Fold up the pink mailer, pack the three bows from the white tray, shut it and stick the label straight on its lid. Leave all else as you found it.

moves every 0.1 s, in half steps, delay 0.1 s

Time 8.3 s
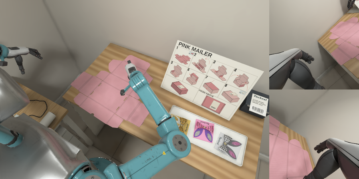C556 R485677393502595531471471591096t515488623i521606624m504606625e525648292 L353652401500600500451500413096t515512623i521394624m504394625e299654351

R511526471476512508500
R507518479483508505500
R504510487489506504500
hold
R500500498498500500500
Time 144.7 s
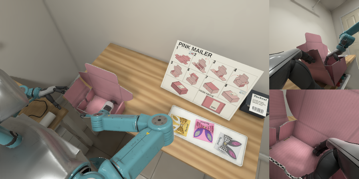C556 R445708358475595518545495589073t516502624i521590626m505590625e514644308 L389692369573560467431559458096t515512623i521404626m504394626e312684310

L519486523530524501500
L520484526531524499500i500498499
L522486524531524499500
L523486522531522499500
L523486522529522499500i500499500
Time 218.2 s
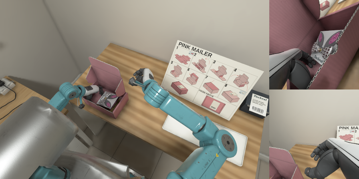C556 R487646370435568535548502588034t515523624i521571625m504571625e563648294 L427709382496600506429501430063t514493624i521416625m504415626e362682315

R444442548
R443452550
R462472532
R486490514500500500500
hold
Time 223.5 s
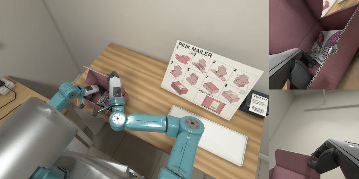C556 R460648371465541584529419552000t518541623i522553626m507551624e542654309 L427709382496600506429501430063t514493624i521415625m504415626e362682315

R493536493533502481500t500530484i496472485e495518493
R494538499533502481500
R499538506532500479500
R501538508530500480500
R503536509527500482500
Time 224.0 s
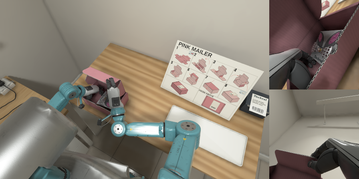C556 R459653369471518594514404523000t517541623i522552626m507552625e541659307 L427709382496600506429501430063t514493624i521415625m504415626e362682315

R503532509523500485500
R502528511516502488500
R502526511512502490500e493500503
hold
R503512509500500498500
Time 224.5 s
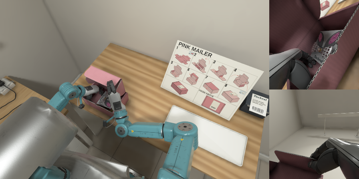C556 R459658370472503596503400504000t516540623i522551626m507553625e539660306 L427709382496600506429501430063t514493624i521415625m504415626e362682315

Rt502530484i496475486m498488493
R503506509496502501500t501523489i497480491m498490495
R503496509483502507500t500508497i499493497m500497498
R503484507469500513500t501500500i500501500m502501500
R503478507465500517500t501500500i500502500m502502500
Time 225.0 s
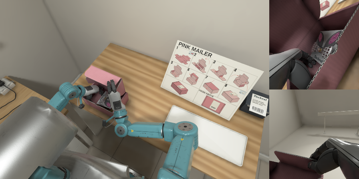C556 R459656370472511595508401514000t516538624i522552626m506553625e540660306 L427709382496600506429501430063t514493624i521415625m504415626e362682315

R503478509465500519500t500499500i500502500m501502500e507488505
R502478511465500519500t500498500i500502500m501502500e505486507
R506478513467500519500t500494500i500507500m501506500e505486505
R510478504471502516500t499491500i500514499m499511500e508486503
R512478490478502513500i500514498m498509500
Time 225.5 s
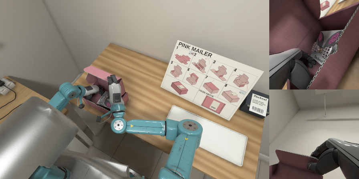C556 R460651371468534588524413542012t516533624i522560626m507560625e542657307 L427709382496600506429501430063t514493624i521415625m504415626e362682315

R515476470487500508500i499508498m498505500
R519476458i499500500m498501500
R513486472498500500500
R505496493i500497501
hold
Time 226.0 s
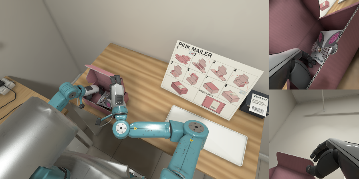C556 R464646364467539586526416548022t515529624i521566625m504565625e546656305 L427709382496600506429501430063t514493624i521415625m504415626e362682315

hold
R503516496487500506500t500497500i500502500m500502500 L499492496
R508530489471502514500e503506494 L501458494
R511534484465502517500 L501420494499506496500t501500500i500499500m500499499
R511532482465502515500 L496406487495512495500t500503500i500498500m500498500e499474532
R511536484463502514500m500501500 L487406478492516497500t500504500i500497500m500497500
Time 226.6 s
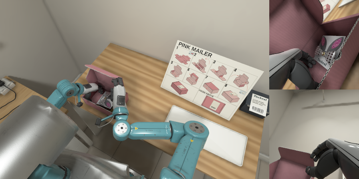C556 R465653361463552577534430563027t515526624i521567625m504567625e547658303 L427698380498600504427501432062t515491624i521415625m504415625e362678320

R510536485463504514500 L479410466492518497500
R503540484465502515500e499512494 L469416452494518497500
R492548485467502515500e493514495 L463420443494514497500
R480558487468502513500e480524497 L467416452492508497500
R468568487469502513500e468532497 L479410468487500494500e471444532
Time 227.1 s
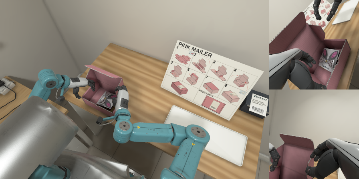C556 R465664356456568559543459580027t515526624i521568625m504568625e545662302 L420675369501600499418501442068t515495624i521412625m504412625e355670324

R453578488471502514500e458540497 L490402486481494491500e466418545
R443584489472502512500e450542496 L496396499480488489500e472406548
R436584496476502508500e444540497 L503398509478484488500e487412544
R437578504485502508500e446534497 L508408515476482486500e503426541
R450562510491500505500 L516426525474482486500e518444537
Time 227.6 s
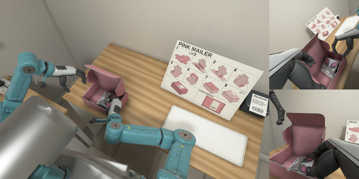C556 R451686354450576542548484586027t515526624i521568625m504568625e532672301 L419649367511598483424497436068t515495624i521412625m504412625e350649336

R466544513 L525444534474480486500e519454531
R478528513 L533460544474480484500e528466529
R486522512t500501500i500497500m500498500 L538472551474478484500
R493512507t500504500i500495500m500496500 L542480553472478483500
R498506502i500495500m500496500 L544486554472478483500
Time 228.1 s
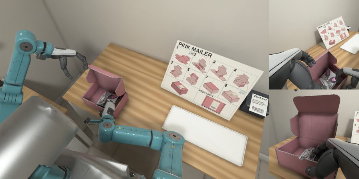C556 R444695356449576540548487587027t515526624i521567625m504568625e527674301 L427636376527590465435491425068t515495624i521412625m504412625e357641342

Ri500495500m500496501 L548496552474480484500
R500500500t500503500i500495500m500496500 L555508549476480486500
Ri500495500m500495500 L566528543478482486500
Rt500503501i500494500m500494500 L573544538482484487500
Rt500503501i500494500m500495500 L574552532484484489500
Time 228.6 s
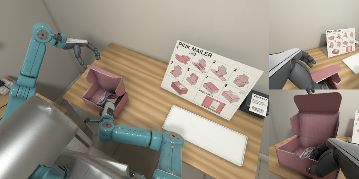C556 R443696356449576540548487587015t515531624i521559626m504561625e526675301 L442636388546574451447479418068t515495624i521412625m504412625e370641348

Rt500504500i500494500m500495500 L569550527485486492500
Rt500506500i500494500m500494500 L542532517491492494500
Rt500506500m500495500 L515514505
Rt500505500i500498499m500496500
Rt500506498i499493498m500498499 L496502497502498498500
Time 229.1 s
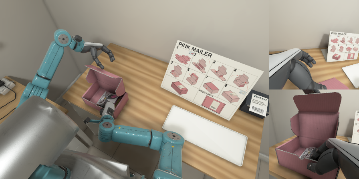C556 R443695357449576540548486587002t515536625i521552626m504553626e526675301 L456645394555566448452473416068t515495624i521412625m504412625e380645349

Rt502519492i498485493m500494496 L488510484507498497500
Rt504530485i497477489m500490494 L481518469511500494500t500499500i500501500m500501500
Rt504534482i497475487m501490494 L478524460511502494500
Ri498475487m501490495 L480528462511502498500
L483534465508502499500
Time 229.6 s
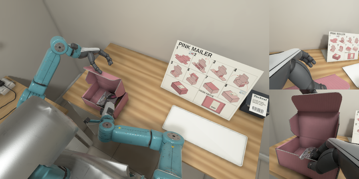C556 R443696356449576540548487587000t515539624i521551626m504550624e526675301 L452649388557567453452481414067t515494624i521413625m504413625e372652345

L485538469506500501500t500497500i500502500m500502500
L488544476503500505500t500494500i500504500
L491544482501502508500t500488500i500508500m500504499
L496540489498502510500t500476498i500515499m500508499
L499532494498502510500t501465493i499522497m500513498
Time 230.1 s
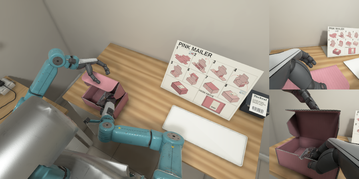C556 R443696356449576540548487587000t516539624i521551626m504550625e526675301 L448659381554571456452483414056t517488624i521418625m504416625e365659338

L500526498498502510500i499519496m500512498
L502524500496502510500t497506501i500498501m500499501
L502524502494500509500t496518503i500489502m500497502
L501524504495500507500t496522502i500485502m500495502
Lt496515501i500493501m500499501
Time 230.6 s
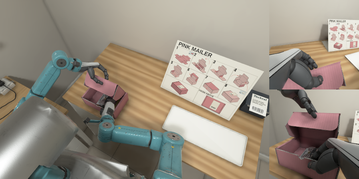C556 R443696356449576540548486587000t515539624i521551626m504550625e526675301 L448665380549574453453477415037t518477624i521428625m504422625e366659339

L502506502500500502500t496508500i500499500
Li500502500m500501500
Lt497499500
Lt497496500
Lt497494500
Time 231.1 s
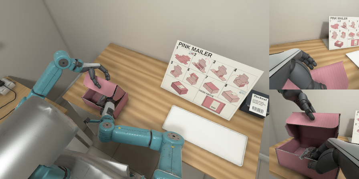C556 R443696356449576540548487587000t516539624i521551626m504550625e526675301 L448666381547574452453475415056t515493625i521422625m504422626e366659339

R500498500 Lt497492500
R500496498 Lt497492500
Lt497492500
Lt497492499
Lt498496499i500502500m500501499
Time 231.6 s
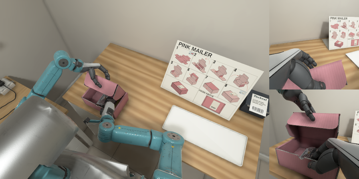C556 R443695356449576540548486587000t516539624i521551626m504550625e526675301 L448666381547574452453475415050t515487625i521422625m504422626e366659339

Lt500494499i500505499m500503499
Lt500496499m500504499
Rt501520492i498484493m501494497 Lt500494500i500504500m500505500
Rt500504499i500497499m500499500 Lt499495500i500502500
Rt500499500i499501500m500501500
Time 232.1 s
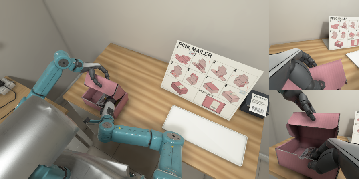C556 R443695356449576540548487587000t515538624i523551626m504551625e526675301 L448666381547574452453476415045t516485624i521427625m504423626e366659339

Rt500499500i499501500m500502500 Lt499497500i500499500m500503499
Rt500499499i499502499m500502499 Lt498498499
Rt500499500i500502500m500503500 Li500498500
Rt500493500i500511500m500508500 Lt498499500m500502500
Rt500488500i500516499m500514500 Lt498499500i500498500
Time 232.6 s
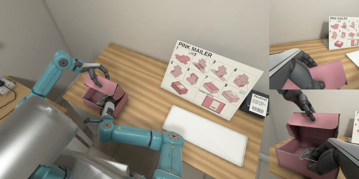C556 R443695356449576540548486587004t515536624i521554626m504554625e526675301 L448666381547574452453476415046t516486624i521426625m504423625e366659339

Rt500490500i500512499m500512500
Rt500496500 Lt499499500
hold
hold
hold
hold
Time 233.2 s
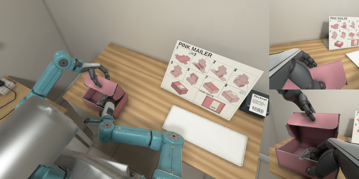C556 R443695356449576540548487587026t515527624i521567625m504567625e526675301 L448666381547574452453475415048t516487624i521425625m504423626e366659339

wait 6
R505492497
R520472489
R539458482
R556458479e554482493
R572468479e570478483 L500502498502500500500
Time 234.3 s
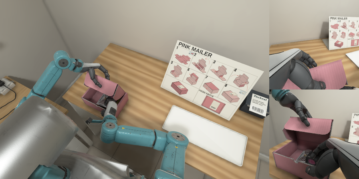C556 R451688353449576540548487587025t515527624i521567625m504567625e533673300 L448666381547574452453476415048t516487624i521425625m504423626e366659339

R590478482e586476467 L497504495505500497500
R594486483e592474456 L494508489511500494500
R583492485e580474454 L489514482518500491500
R560496490e557480463 L488518476524500488500t497498500
R529498495e528490480 L486522473527502486500t497497500i500501500
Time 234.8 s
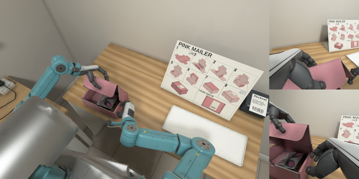C556 R472684348449576540548486587026t515527624i521567625m504567625e554666290 L447668378553576462452490413048t517487624i521425625m504422626e360664333

L486524473525502486500
L486528475525500486500
L488532476525500486500
L488534476525500486500
L489534478524500488500
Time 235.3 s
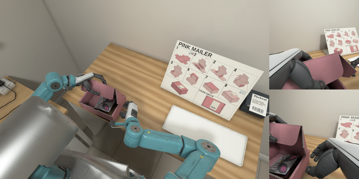C556 R473684348449576540548487587026t515527624i521567625m504567625e555666289 L444672373562575479452516414048t516485624i521423625m504422626e351670322

L489536480524500488500i500502500
R508502503500502498500 L489544478522500487500t499499500i500501500
R523504506501502494500 L491552478519500485500t499500500
R545506507502504490500t500499500m500501500 L493558481515500484500
R573508512503506484500e546474469 L495562483509500483500t499498500i500505500
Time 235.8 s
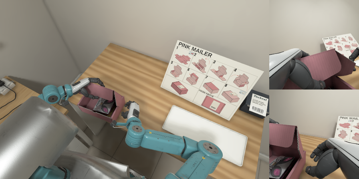C556 R477685348451577541549485586026t515527624i521567625m504567625e556665288 L441674370569572499454543422049t516486624i521420625m504422626e344673309

R593512515503510480500e553464460 L497566483505500483500t499495500i500508500m500505499
R493502503500500500500 L497502504498500500500t500491499i500512499m500506498
L499502506494500501500t500489499i499513499m500506499
Lm500505499
Li499506500m500502500
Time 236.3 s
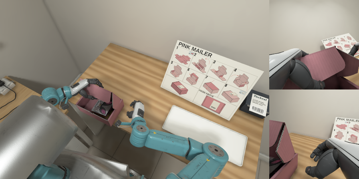C556 R482686350455579543549482585027t515526624i521567625m504568625e560663285 L440674370569572505453549427045t514485624i522424625m504426625e343674306

Lt502490499
L500506502
L500504500
L502502500
R498500498500498500500t500499500i500501500m500501500 Lt504492500i500503500m500500499
R487496482499488492500 Lt504494500i500502500m500499500
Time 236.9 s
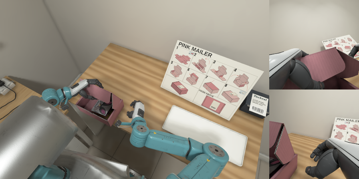C556 R482685349455579543549482585027t515526624i521568625m504568625e560663285 L440674370570571504454550426045t513486624i521424625m504426625e343674306

R476494464501476482500 Lt504496500i500501500
R477496468502470478500t500499500 Lt504496500
R487500482502468478500e515474508 Lt503497500i500501500
R494502489502468478500e519468507 Lt502497500m500499500
R495504491502468478500e517468505 Li500501500
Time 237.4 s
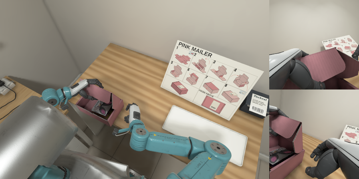C556 R478685343460585534525474593029t515525624i521568625m504569625e562660286 L440674369570571504454549426048t515488624i521423625m504425625e343674306

R495502491502470478500 Lt501497500
R495502491502470476500 Lt502496500
R493502491502468476500 Lt502494500i500502500m500501500
R493504491502468478500 Lt503492500i500503500
R495504491502468478500
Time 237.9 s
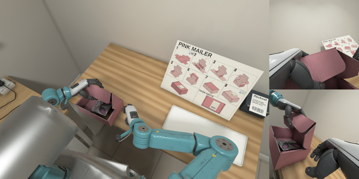C556 R477686340472593525488471595029t515525624i521568625m504569625e565651288 L440674369570571504454549426048t515487624i521423625m504425625e343674306

R496504489502470478500 Lt503493499
R494502489502470478500e504466515 Lt503495500i499502500
R492502489502468478500 Lt502496500
R493502491502468478500 Lt502497500
R493504491502468478500 Li500501500
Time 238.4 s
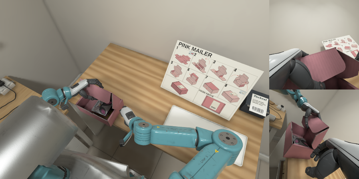C556 R476687337484596521459474587029t515525624i521568625m504569625e566645291 L441674369570571504454549426048t515488624i521423626m504425625e343674306

R494504489502470476500
R494502489502470476500
R494502489502468478500
R491504491502468478500
R479502495502470478500e474468538 Lt502495500
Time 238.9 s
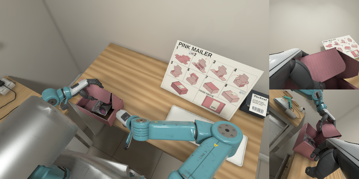C556 R474688334501598521429486569029t515525624i521568625m504569625e564636297 L441674369570571504454549426049t515488624i521423626m504425625e343674306

R460498498502470478500e455466555
R434494508502472478500e428468571
R414492516501474480500e406472578
R415494527502482488500e411482563
R432502532501492494500
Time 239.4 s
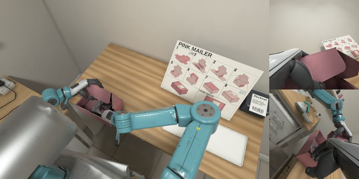C556 R458687337513596524413499550029t515525624i521568625m504569625e545629314 L440674369570571504454549426049t515488624i521423626m504425625e343674306

R463516530
R490532525
R503536517
R506532511
R503520507
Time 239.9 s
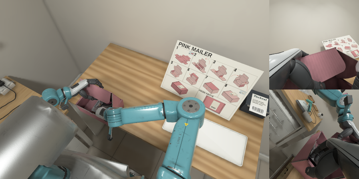C556 R453694342513596524413500549029t515525624i521568625m504569625e540633316 L440674369570571504454549426049t515488624i521423626m504425625e343674306

hold
hold
Rt500502500i500499500m500498500
Rt500505500i500496500m500495500
hold
Rt500504500i500496500m500495500
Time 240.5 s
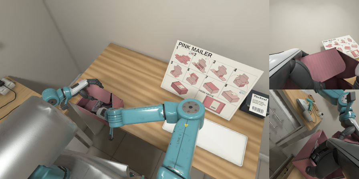C556 R454694343513596524413500549024t515527624i521566625m504566625e540634316 L441674369570571504454549426049t515488624i521423626m504425625e343674306

Rt500504500i500496500m500495500
Ri500496500m500495500
Rt500501500i500496500m500495500
Rt500499500i500496500m500495500
Ri500496500m500495500
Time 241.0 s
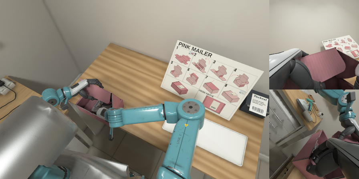C556 R454694343513596524413500549014t515530624i521560625m504558625e540634316 L441674369570571504454549426049t515488624i521423626m504425625e343674306

Rt500499500i500496500m500495500
Ri500496500m500495500
Ri500496500m500495500
Ri500496500m500499500
Ri500495500
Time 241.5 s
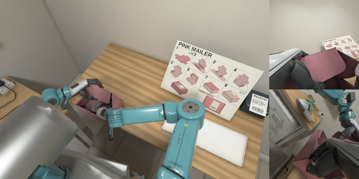C556 R453694343513596524413500549009t515529625i521554625m504553626e540634316 L440674369570571504454549426049t515488624i521423626m504425625e343674306

Rt501507499i499498499m501497499
Rt502520494i499490495m501492496
Rt504532487i498483490m501488494
Rt504535484i498480489m501487493
R500500500m501486492
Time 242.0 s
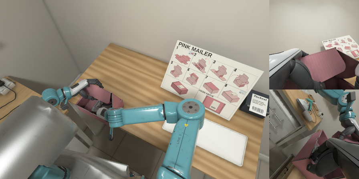C556 R454695343513596524413500549004t515533624i522551624m505552625e540634316 L441674369570571504454549426049t515488624i521423626m504425625e343674306

hold
hold
hold
hold
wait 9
R505500509 L505498509t501498500
